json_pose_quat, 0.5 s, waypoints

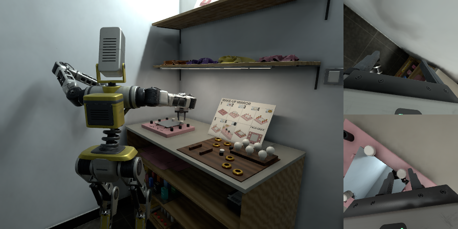R 609 -334 80, 29 2 -96, 9 -100 0, 39. L 393 286 169, 12 32 -94, 94 -34 0, 110. Base. Camera -1018 -482 493, 96 14 -22, 14 -99 -1
{"right": {"position": [0.609, -0.334, 0.080], "rotation": [0.004, -0.988, -0.043, -0.148], "gripper": 0.039}, "left": {"position": [0.393, 0.286, 0.169], "rotation": [0.100, -0.807, -0.565, -0.143], "gripper": 0.110}, "base": [0.000, 0.000, 0.000]}

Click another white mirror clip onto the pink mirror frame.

{"right": {"position": [0.609, -0.335, 0.071], "rotation": [0.005, -0.988, -0.044, -0.149], "gripper": 0.040}, "left": {"position": [0.393, 0.286, 0.168]}}
